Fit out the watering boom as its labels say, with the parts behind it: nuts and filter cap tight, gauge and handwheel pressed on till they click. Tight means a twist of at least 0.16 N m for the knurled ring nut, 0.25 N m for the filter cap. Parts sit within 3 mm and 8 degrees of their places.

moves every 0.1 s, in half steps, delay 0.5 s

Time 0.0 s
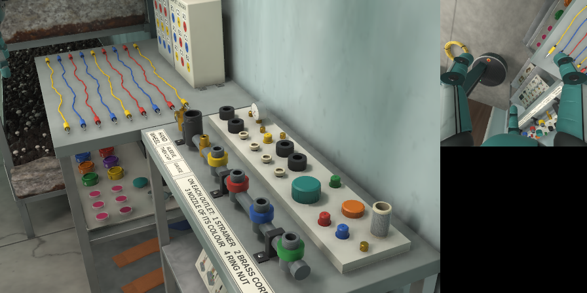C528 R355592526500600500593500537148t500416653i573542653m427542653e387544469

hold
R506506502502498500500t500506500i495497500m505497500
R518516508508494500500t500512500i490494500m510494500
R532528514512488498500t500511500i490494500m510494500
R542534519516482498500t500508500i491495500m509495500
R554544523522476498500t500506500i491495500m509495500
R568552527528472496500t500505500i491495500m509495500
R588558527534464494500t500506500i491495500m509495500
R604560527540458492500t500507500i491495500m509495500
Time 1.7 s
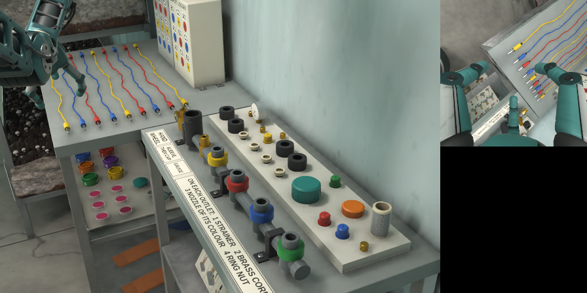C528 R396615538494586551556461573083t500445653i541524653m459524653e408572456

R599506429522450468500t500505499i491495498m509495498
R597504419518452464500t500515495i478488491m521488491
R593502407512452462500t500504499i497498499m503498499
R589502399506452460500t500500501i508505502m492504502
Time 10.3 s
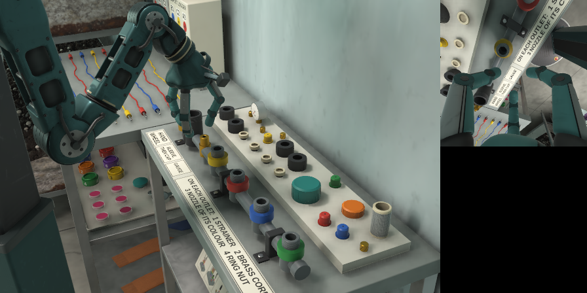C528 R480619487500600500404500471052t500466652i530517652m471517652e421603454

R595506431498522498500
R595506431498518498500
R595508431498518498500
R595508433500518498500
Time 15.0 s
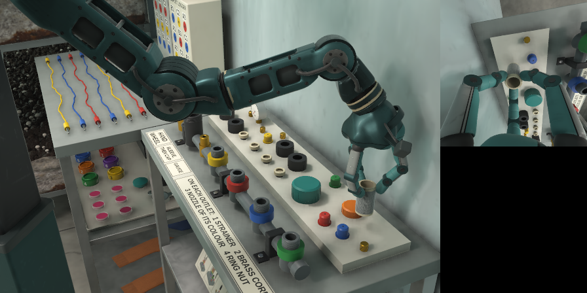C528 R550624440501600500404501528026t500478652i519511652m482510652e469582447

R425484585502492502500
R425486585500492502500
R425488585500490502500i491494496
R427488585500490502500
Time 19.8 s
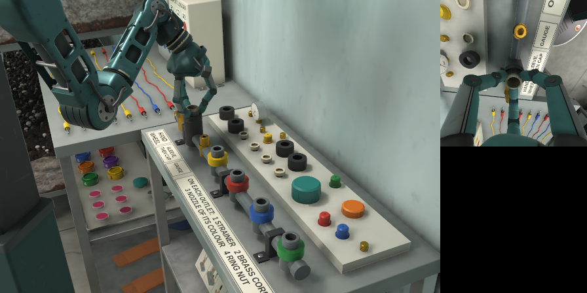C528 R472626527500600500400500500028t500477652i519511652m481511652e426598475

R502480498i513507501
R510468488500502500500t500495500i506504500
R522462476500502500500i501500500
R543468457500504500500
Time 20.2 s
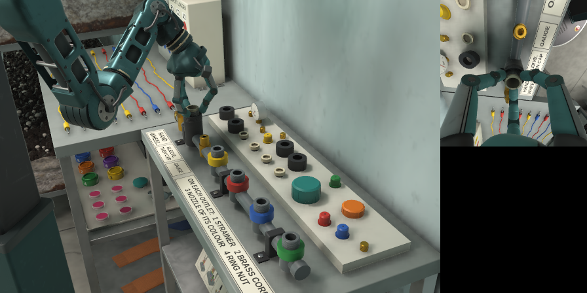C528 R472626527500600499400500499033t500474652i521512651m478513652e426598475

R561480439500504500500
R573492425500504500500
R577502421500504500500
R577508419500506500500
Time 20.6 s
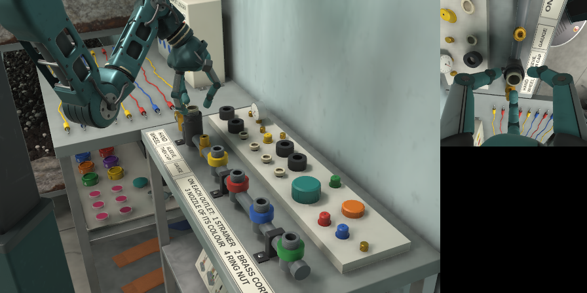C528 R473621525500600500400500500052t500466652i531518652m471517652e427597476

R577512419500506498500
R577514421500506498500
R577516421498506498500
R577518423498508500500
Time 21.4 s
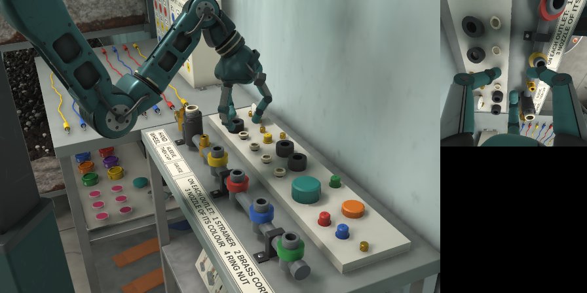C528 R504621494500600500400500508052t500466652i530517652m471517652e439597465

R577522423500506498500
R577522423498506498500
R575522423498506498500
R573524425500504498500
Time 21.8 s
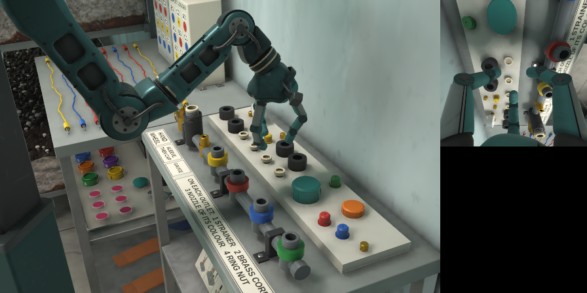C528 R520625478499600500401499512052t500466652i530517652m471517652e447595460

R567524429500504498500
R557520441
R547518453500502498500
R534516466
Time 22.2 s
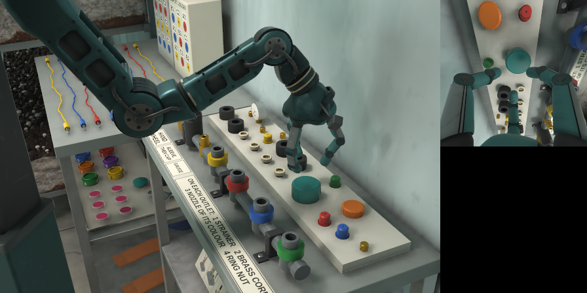C528 R536630462499600500401500517052t500466652i530517652m471517652e456591455

R522514476
R512510488
R506506494
hold
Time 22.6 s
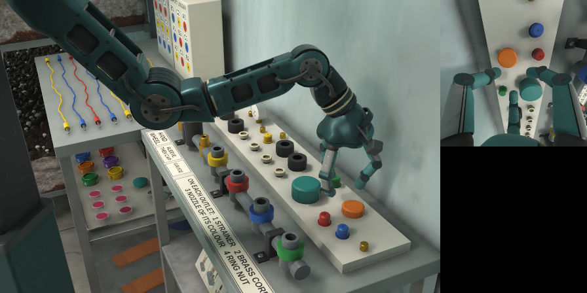C528 R548634449500600500402500519052t500466652i530517652m471517652e466585450

hold
hold
R498512500
R498522498
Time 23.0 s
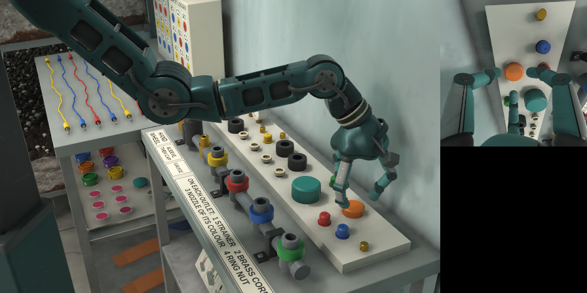C528 R552637446500600500402500519052t500466652i530517652m471517652e468582449

R498528498
R500526500
R500522500
R502514500
R502506500
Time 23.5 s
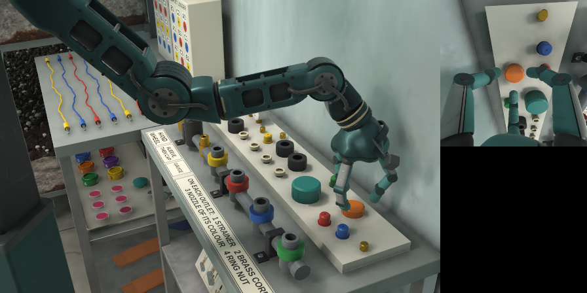C528 R552638446500600500402500519052t500466652i530517652m471517652e468582449

hold
hold
Rt500504500i496498500m503498500
Ri492495500
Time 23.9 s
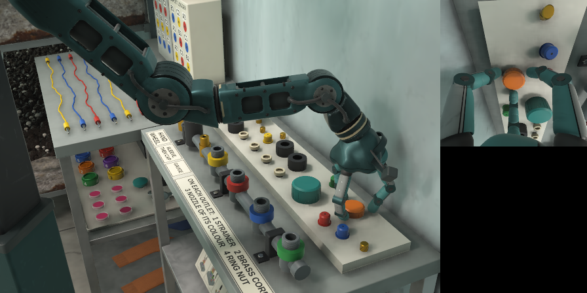C528 R552643446500600500402500519052t500466652i530517652m471517652e468582448

Rt500504500i496498500
Rt500504500i496498500m503498500
Rt500504500i497498500
Rt500504500m503498500
Rt500501500i499500500m501500500
Rt500513495i483490492m517490493
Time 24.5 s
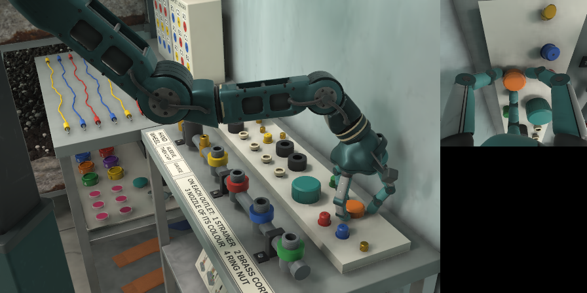C528 R552644446500600500402500519044t500469652i525515652m473516652e468582448

Rt500525488i469482481m531482482
Rt500529484i465480476m535480476
R498494500t500526487i469482480m532482480
R496484502t500523488i472484482m529483482
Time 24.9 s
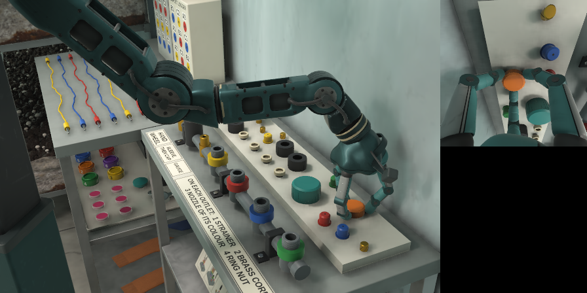C528 R552644445500600500402500519039t500473653i524514652m475515652e468582448

R490472512t500522489i473484483m528484484
R480460526i474485484m527484484
R463456544
R445456563
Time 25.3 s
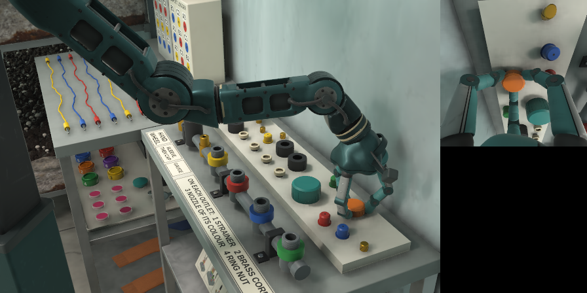C528 R552643446500600500402500519034t500475651i521512651m477513651e468582448

R433462575
R429466583
R427472585
R427476587
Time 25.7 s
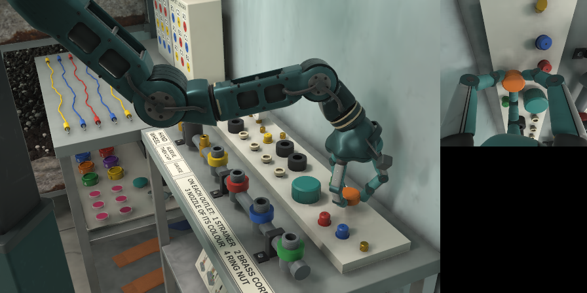C528 R548636450501600500402501519034t500475651i521512651m477513651e464586451

R425478587
R425480589
R425482589
R423484589
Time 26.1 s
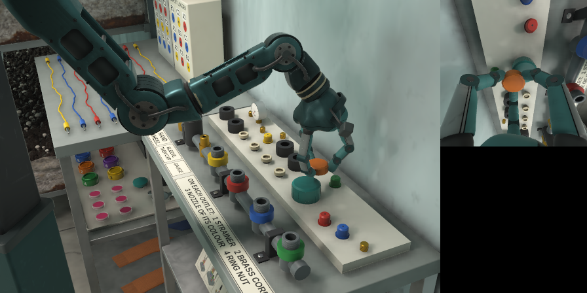C528 R535629465501600500402501519034t500475651i521512651m477513651e456591455

R423484587
R425486587500500502500
R427486587
R425488587
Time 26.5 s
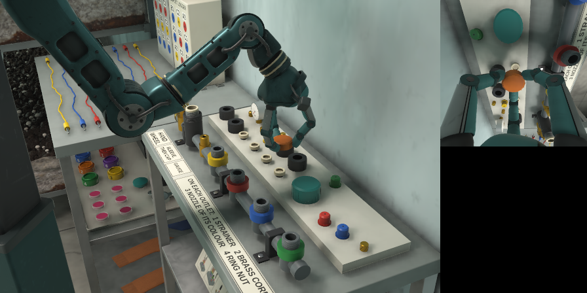C528 R518624485501600500402501519034t500475651i521512651m477513651e445595463

R425488589
R425490589
R425494589
R423496587
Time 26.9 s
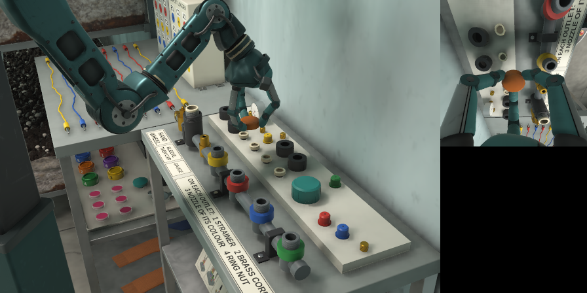C528 R504622500501600500402501519034t500475651i521512651m477513651e440596468

R425500585
R427504585
R435512577
R445518563
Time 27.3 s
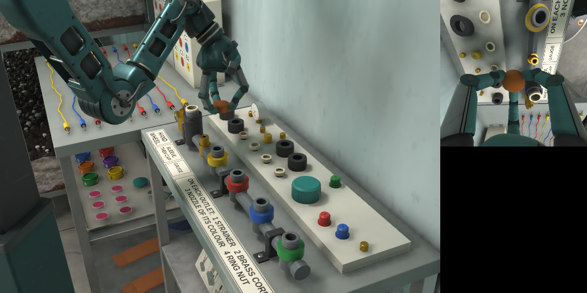C528 R486619521501600500402501519034t500475651i521512651m477513651e434595479

R459522546
R476524528
R488522514
R496516506
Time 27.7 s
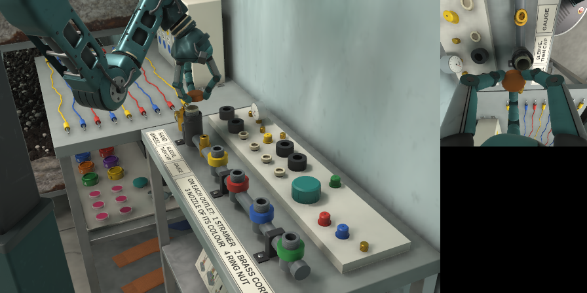C528 R471620538501600500402501519034t500475651i521512651m477513651e429592488

hold
R500502500
hold
hold
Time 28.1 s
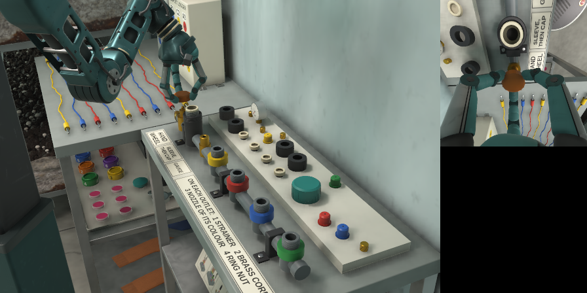C528 R465625545500600500402500519034t500475651i521512651m477513651e427591490

R500510498
R500520498
R500522498
R500516498
R500510500
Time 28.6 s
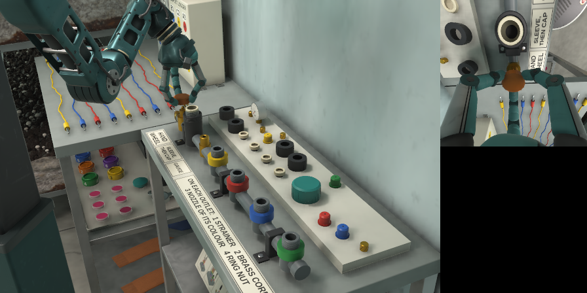C528 R464626545500600500402500519034t500475651i521512651m477513651e426591490

R500508500
hold
hold
hold
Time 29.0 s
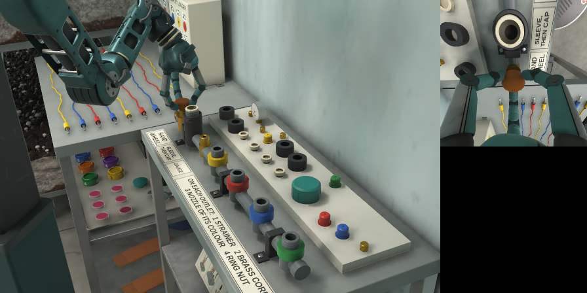C528 R464630545500600500402500519034t500475651i521512651m477513651e426592489

R500506500
R500514500
R500520500
R498528500
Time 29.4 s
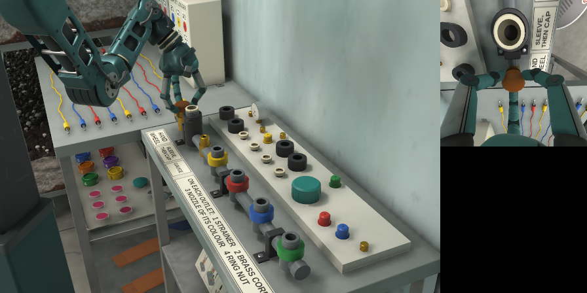C528 R464631545500600500402500519034t500475651i521512651m477513651e426592489

R498532500t500523488i471483482m529482482
R498536500t500526486i468482479m532482479
Rt500529484i465480476m535480476
Rt500531482i463478472m537479473
Rt500532482i462478471m538478472
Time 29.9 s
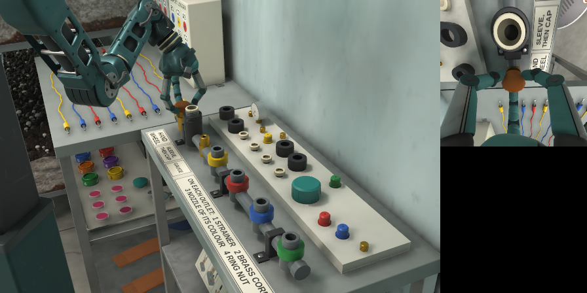C528 R465632545501600501402501519034t500475651i521512651m477513651e426592489

hold
R498530500
R498520500
R498510500
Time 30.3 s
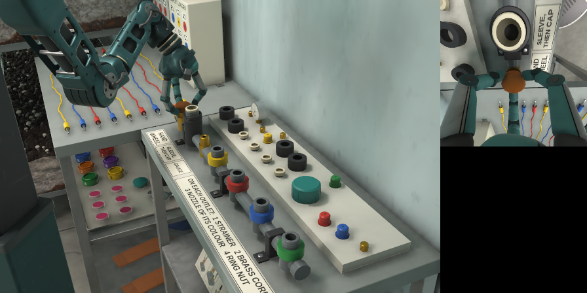C528 R465633545501600501402501519033t500475650i521512650m478513650e426592488

R498502500
R498498500
R498498500
hold
R498498500
hold
Rt500525487i469482480m531482480
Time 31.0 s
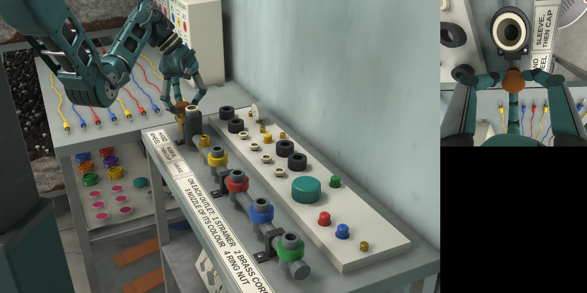C528 R465632545500600500402500519033t500475650i521512650m478513650e426592488

R498500500t500509496i488493495m512493495
Rt500499500i500500501m500500501
R500502500t500499500i501500500m499500500
Rt500499500i501501500m499501500
Rt500499499i501501499m499501499
R500502500500498500500t500498500i502501500m498501500
Rt500498500i502501500m498501500
R500498500
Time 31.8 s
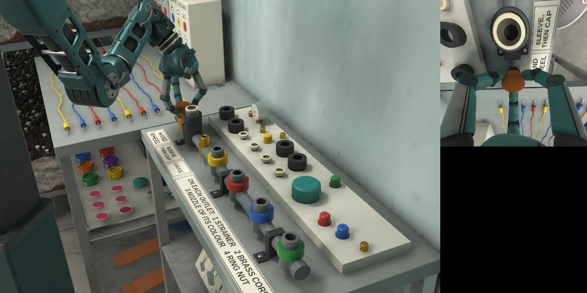C528 R464632545500600500402500519037t500473651i522513651m476514651e426592488

R500490500500502500500t500498501i503502501m498501501
R502480500500504500500t500497501i503502501m498501501
R508466496500508500500t500497501i503502501m498501501
R520456488500514500500i503501501m498501501
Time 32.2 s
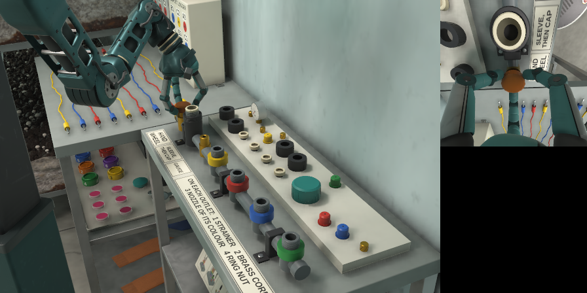C528 R464632545500600500402500518041t500471651i524514651m474515651e426592488

R542456479500524500500
R560464469500532500500t500499500
R570474465500536500500
R574484461500536500500
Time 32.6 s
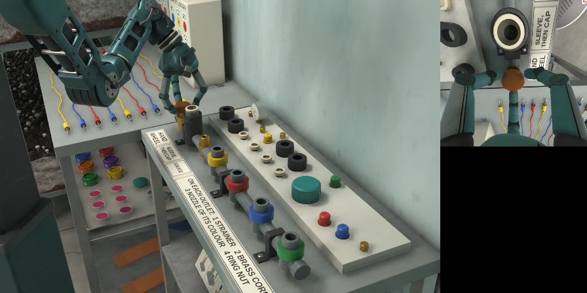C528 R465630545500600500402500520047t500468652i527516652m472516652e427592489

R578494461498536500500
R579502459498536500500
R572508463500536500500
R562518467500536500500
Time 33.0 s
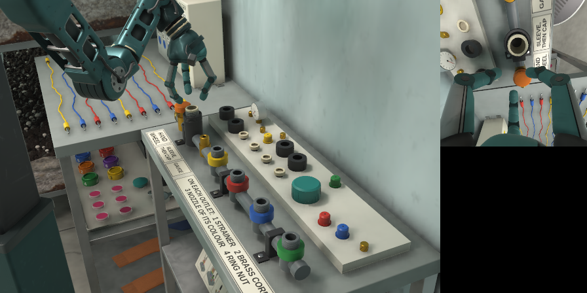C528 R474621540500600500407500537050t500467652i529517653m471517653e433589491

R552530473500536500500
R542542479500536498500
R530550484500532498500
R520552488500526500500
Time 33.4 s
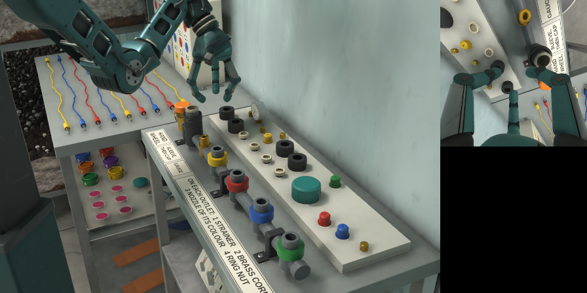C528 R490620532500600500420500560051t500466652i529517653m471517653e442585491

R512544494500514500500
R504534498500506500500
R502520500
R500512500
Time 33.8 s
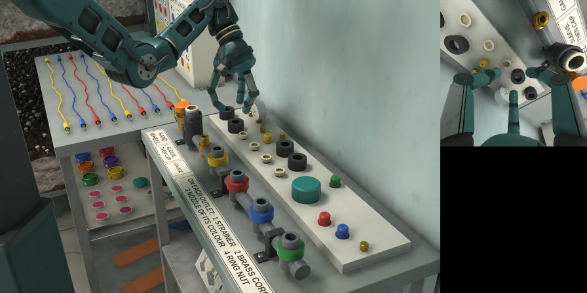C528 R500627527500600500438500579051t500466652i529517653m471517653e448582491

hold
hold
hold
R500510500t500502501i497498500m503498500
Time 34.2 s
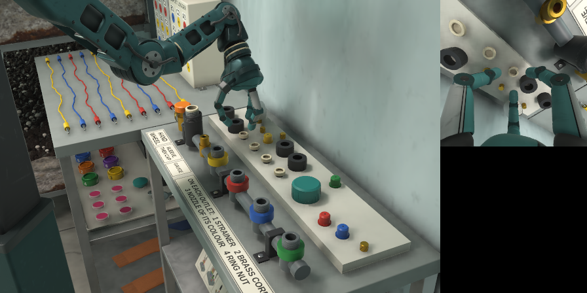C528 R502636526499600500446500584051t500466652i529517653m471517653e450582491

R500522500t500504501i495497500m505497500
R498530498t500504500
R500528500t500506500i495497500m505497500
R500522500t500504498i495497498m505497498
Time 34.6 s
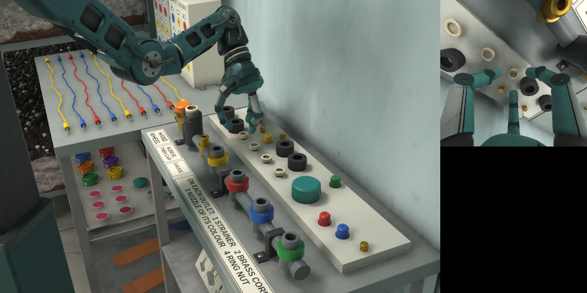C528 R503637526500600500446500584051t500466652i529517653m471517653e450582491

R500514500500500498500t500514495i483490492m517490492
R500508500t500503500i496498499m504498499
R500502500t500509497i489493495m511494495
Rt500505498i493496497m507496497
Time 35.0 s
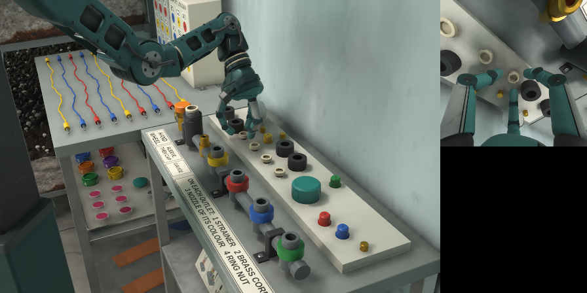C528 R502642525499600500446500584040t500471653i524514653m476514653e450582491

Rt500504499i495497499m505497499
Ri496498499
Rt500507498i491495496m509495496
R500500500t500508497i489494494m511493494
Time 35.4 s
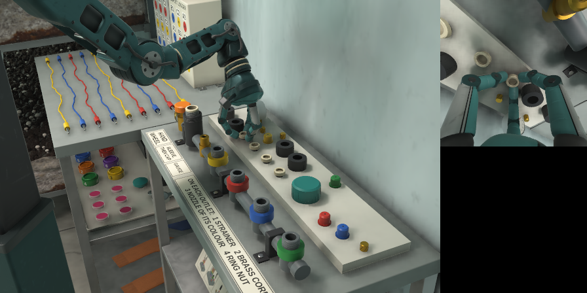C528 R503644526500600500446500584021t500479651i516509650m484509650e449582491

R500494500
R500486500
R500476500t500508496
R498470498
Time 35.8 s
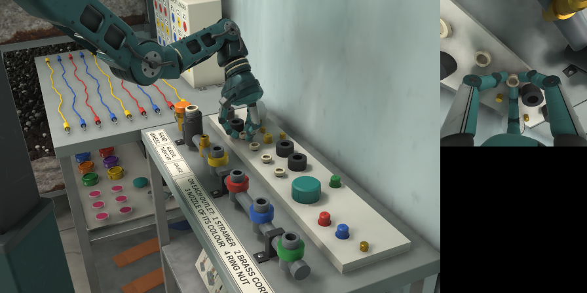C528 R503644526500600500446500584020t500480651i515509650m485509650e449582491

R494464488500496500500
R488462472500492500500
R481460452500484500500
R473460434500476500500
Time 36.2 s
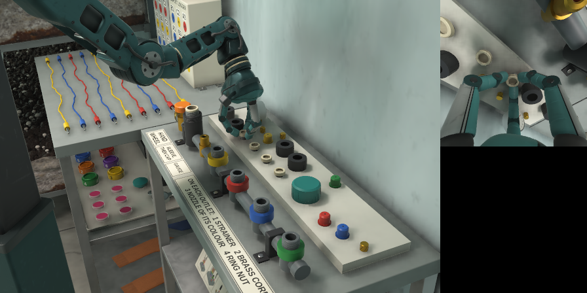C528 R503641526500600500446500584019t500480651i515508650m485508650e449582491

R465460420500468500500
R463462416498464502500
R463464416498466502500
R465468420498468500500
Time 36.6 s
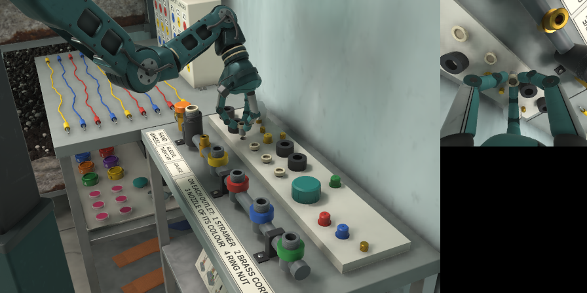C528 R500633520500600500441500581019t500480650i515508650m485509650e446587486

R471474430500476500500
R477482440500482500500
R481490456
R486498470498496500500
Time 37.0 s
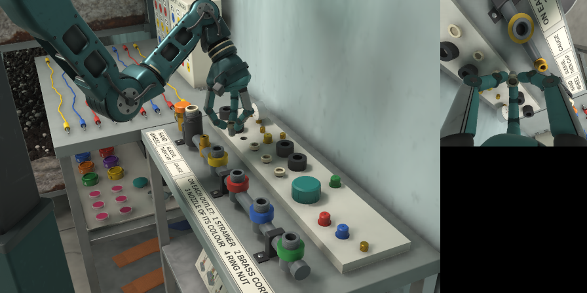C528 R493625503500600500424500565019t500480650i515508650m485509650e437596473

R492502484
R498504492
R500504498
hold
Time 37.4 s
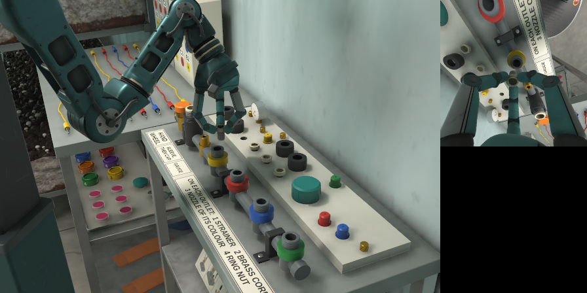C528 R488621491500600501416500554019t500480650i515508650m485509650e431600464

hold
hold
R498508502
R498518502
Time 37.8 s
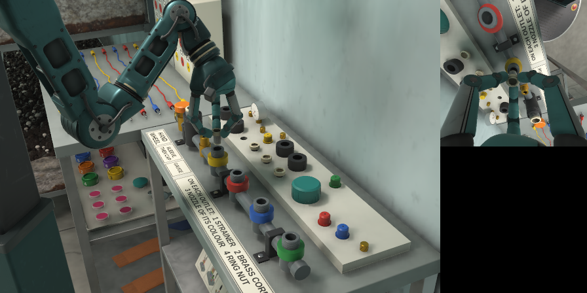C528 R487622488500600500415500553019t500480650i515508650m485509650e429601463

R498524502
R498526500
R498526500
R500526500
R500520500
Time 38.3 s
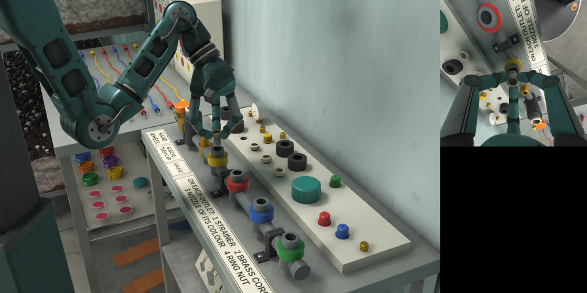C528 R487624489500600500415500553019t500480650i515508650m485509650e429601462

R500514500
hold
R500502500t500507497m512494494
hold
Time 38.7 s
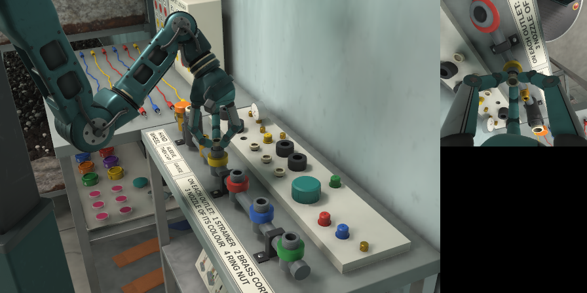C528 R487629489500600500415500553019t500480650i515508650m485509650e426601460

hold
Rt500504499i494497498m506497497
Rt500501500i499500500m500500501
R500502500500498502500t500499500i501500500m499501500
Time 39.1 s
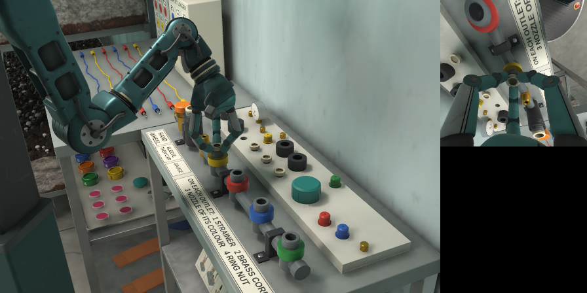C528 R487631489500600500415500553019t500480650i515508650m485508650e426602460

Rt500499500i501501500m499501500
hold
R500500500
R500492500
R502482502500502500500t500500499
R512474512500504500500t500500499
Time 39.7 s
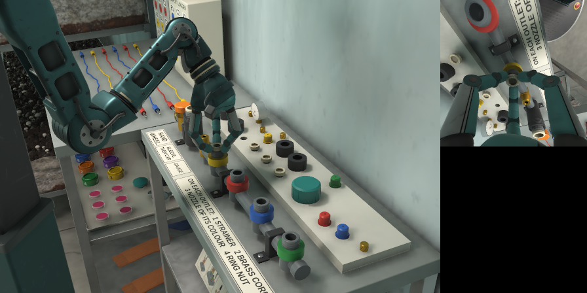C528 R487631489500600500415500553022t500479651i516509650m484509651e426602460

R524472524500504500500
R543486545500508500500
R561502561500510500500t500501500i498499498
R575516573502512498500i491495496
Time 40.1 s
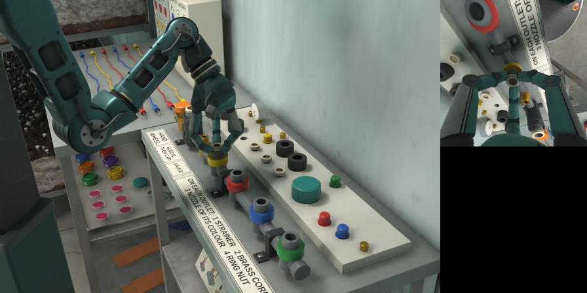C528 R487630489500600500415500553023t500478651i517510650m484510651e427601461

R571528569500512500500t500500501i498499499m498501500
R557532557500510498500t500497502i503501502m496502501
R541532543502508498500i504503503
R524530526t500497501i504502502m497502501
